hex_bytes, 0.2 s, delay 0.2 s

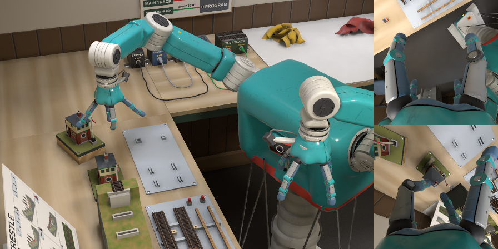R -210 908 1369, 1 100 -1, 30 -1 -95, 29, tips 0 -21 123, 93 0 111, 0 21 123, -92 0 112. L 263 786 954, 0 100 0, -60 0 80, 126, tips 0 73 123, 73 0 123, 0 -73 123, -73 0 123. Base. Camera 1919, 0 56 83, 100 -1 0

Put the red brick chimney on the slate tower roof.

done
